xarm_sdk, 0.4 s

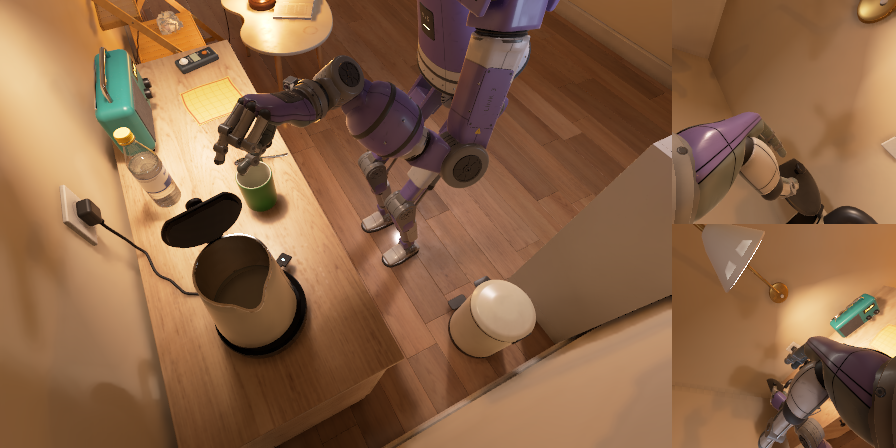R 347 -8 605, 27 93 -24, 83 -35 -43, 96, tips 15 -12 123, 21 106 124, 4 106 125, -13 107 122. L 552 244 310, 78 38 -49, -46 -18 -87, 21, tips 15 -21 124, 15 -72 125, 7 -43 74, -10 -40 66. Camera 563 618 702, -21 -47 -86, -90 44 -1
right.set_servo_cartesian([346.5, -8.4, 605.4, -119.2, -60.7, 10.1])
right.set_gripper_position(850)
right.move_thumb(14.9, -12.0, 123.1)
right.move_index(21.1, 105.6, 124.2)
right.move_middle(3.9, 106.3, 125.3)
right.move_ring(-12.5, 106.7, 121.6)
left.set_servo_cartesian([551.9, 244.3, 310.0, -119.5, 2.2, -65.3])
left.set_gripper_position(189)
left.move_thumb(15.1, -21.4, 123.9)
left.move_index(15.2, -71.9, 125.2)
left.move_middle(6.5, -43.5, 73.9)
left.move_ring(-10.0, -40.0, 65.7)

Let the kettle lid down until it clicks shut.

right.set_servo_cartesian([346.3, -8.1, 605.7, -119.2, -60.7, 10.1])
left.set_servo_cartesian([603.7, 267.9, 303.6, -115.2, 5.5, -53.3])
left.set_gripper_position(187)
left.move_thumb(15.2, -21.4, 123.9)
left.move_index(15.1, -72.0, 125.1)
left.move_middle(6.5, -43.4, 73.9)
left.move_ring(-10.0, -40.3, 65.5)
